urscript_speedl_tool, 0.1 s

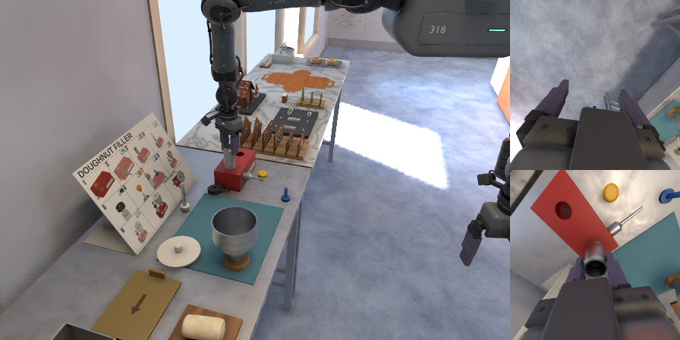R -89 671 1185, 0 100 0, 70 0 -72, 41. L 475 557 542, 0 100 0, -100 0 5, 94. Base. Camera 827, 0 54 84, 100 0 0

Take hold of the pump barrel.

speedl(in_tool([0.000, 0.001, 0.000, 0.05, -0.01, 2.17]), a=5) # right
rq_move(153) # right
speedl(in_tool([0.000, 0.000, 0.000, 0.00, 0.00, 0.00]), a=5) # left
rq_move(0) # left
set_base([0.000, 0.000, 0.00])
